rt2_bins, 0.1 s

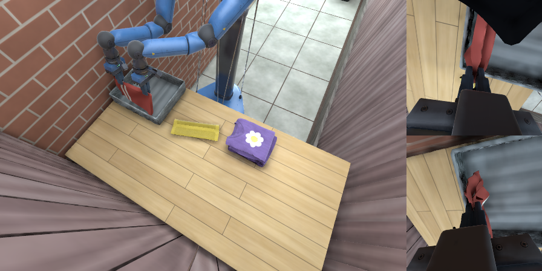R 565 -326 186, 21 0 -98, -98 0 -21, 4. L 565 -151 202, 21 0 -98, -98 1 -21, 9. Base. Camera 938 417 977, -35 -23 -91, -49 87 -3

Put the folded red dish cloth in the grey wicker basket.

0 130 128 122 128 128 128 251 129 128 122 128 128 128 242 128 128 128
